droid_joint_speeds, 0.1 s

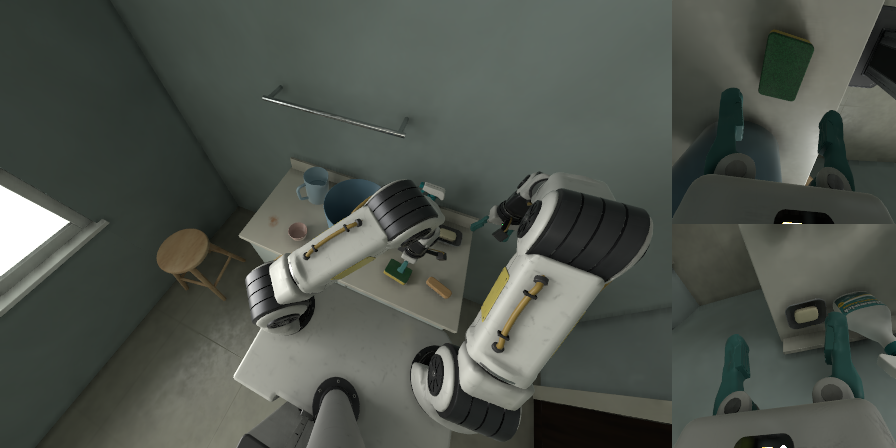R joints -6 33 -20 96 13 53 -19, 497 -253 1081, 0 0 -100, 0 100 0, 72. L joints -45 51 -9 101 15 29 107, 390 -73 919, 0 0 -100, -99 17 0, 72. Torso joints 776. Camera 6 27 1663, 48 22 -85, 41 -91 0

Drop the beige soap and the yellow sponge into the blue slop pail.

[0.00, -0.06, 0.02, 0.00, -0.05, 0.05, 0.04, 0.00, -0.01, -0.06, -0.03, 0.02, 0.01, 0.05, -0.01, 0.00, -0.103]
